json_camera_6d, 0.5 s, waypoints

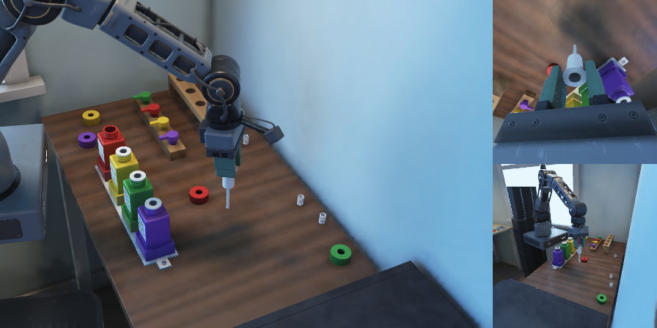R -35 2 1271, 5 80 59, -23 59 -77, 29. Base. Camera 1728, 5 -79 -62
{"arm": {"position": [-0.035, 0.002, 1.271], "rotation": [0.972, 0.097, -0.216, -0.231, 0.589, -0.775], "gripper": 0.029}, "base": [0.000, 0.000, 0.000]}

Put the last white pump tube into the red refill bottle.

{"arm": {"position": [-0.186, -0.105, 1.321], "rotation": [0.972, 0.103, -0.211, -0.231, 0.589, -0.775], "gripper": 0.026}, "base": [0.000, 0.000, 0.000]}
